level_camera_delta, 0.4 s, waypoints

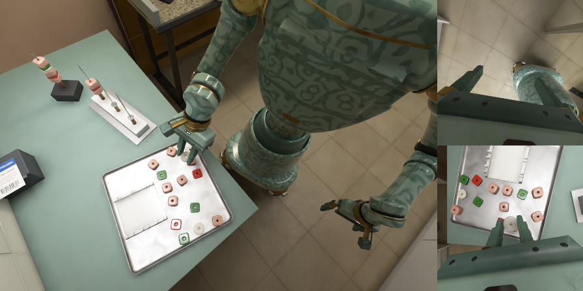R -70 558 216, -26 90 -35, -79 1 62, 29. L 459 740 62, 0 100 0, -84 0 54, 110. Base. Camera 1413, 4 91 41, 100 -5 0

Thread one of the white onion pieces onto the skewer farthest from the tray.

R439467579502500500495 L499500500 B500500500
